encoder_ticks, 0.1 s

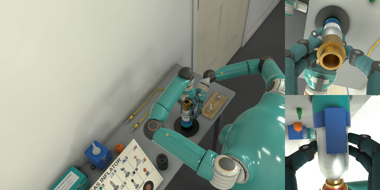R joints 46 60 -39 110 -62 46 25, 425 -61 115, 1 91 -41, -100 1 0, 41, tips 0 -29 145, 12 29 146, -12 29 146. L joints 109 30 -67 95 -86 96 103, 425 -53 213, 0 0 -100, 97 25 0, 34, tips 0 26 145, 12 -25 146, -12 -27 146. Torso joints 439. Base. Camera -132 773 1637, 44 -42 -80, -78 -61 -11
2572,2731,1599,3296,1339,2566,2336,41,0,-29,145,12,29,146,-12,29,146,3286,2386,1283,3123,1064,3143,3216,34,0,26,145,12,-25,146,-12,-27,146,439,0,0,2048

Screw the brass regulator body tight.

2572,2730,1599,3295,1340,2567,2335,26,0,1,133,12,3,137,-12,0,136,3281,2382,1288,3120,1060,3147,2919,19,0,10,140,12,-14,143,-12,-15,143,439,0,0,2048
